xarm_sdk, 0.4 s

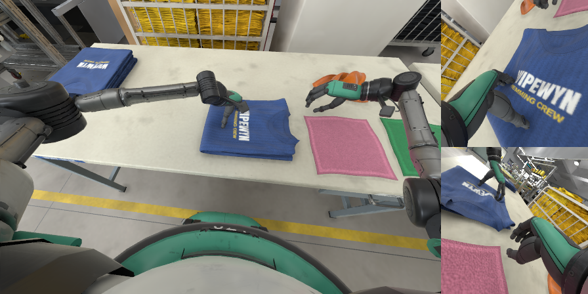R 581 -304 848, 14 36 -92, 35 85 39, 23, tips 15 28 125, 21 66 125, 4 66 125, -12 67 122, -28 69 109. L 528 7 823, 0 0 -100, -86 52 -1, 96, tips 16 12 123, 20 -98 126, 4 -107 125, -13 -107 122, -28 -104 102. Base. Head 6 53. Camera 128 7 1271, 49 6 -87, 10 -100 -1
right.set_servo_cartesian([580.7, -304.4, 848.0, 157.3, -0.2, 157.8])
right.set_gripper_position(203)
right.move_thumb(15.3, 28.3, 124.6)
right.move_index(20.9, 66.1, 125.5)
right.move_middle(3.8, 66.3, 124.9)
right.move_ring(-12.5, 66.6, 121.5)
right.move_little(-27.8, 68.8, 109.3)
left.set_servo_cartesian([528.3, 6.6, 822.5, -179.6, -0.1, -121.0])
left.set_gripper_position(850)
left.move_thumb(15.5, 12.4, 122.9)
left.move_index(20.1, -98.2, 126.3)
left.move_middle(4.0, -106.6, 125.4)
left.move_ring(-12.7, -107.1, 121.5)
left.move_little(-27.9, -103.9, 102.5)
base.move(0.0, 0.0, 0.0)
head.move(5.7, 52.7)

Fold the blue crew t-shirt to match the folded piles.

right.set_servo_cartesian([580.9, -304.2, 847.8, 157.4, -0.2, 157.8])
right.set_gripper_position(204)
right.move_thumb(15.4, 28.0, 124.6)
right.move_index(21.0, 66.3, 125.1)
right.move_middle(3.7, 66.7, 125.1)
right.move_ring(-12.5, 66.2, 121.4)
right.move_little(-27.7, 68.9, 109.3)
left.set_servo_cartesian([524.6, 27.5, 820.1, -180.3, -0.2, -130.1])
left.move_thumb(15.4, 12.3, 122.9)
left.move_index(20.1, -95.2, 126.3)
left.move_middle(3.3, -107.2, 125.1)
left.move_ring(-12.6, -106.7, 121.4)
left.move_little(-27.9, -103.4, 102.8)
base.move(0.0, -0.1, 0.0)
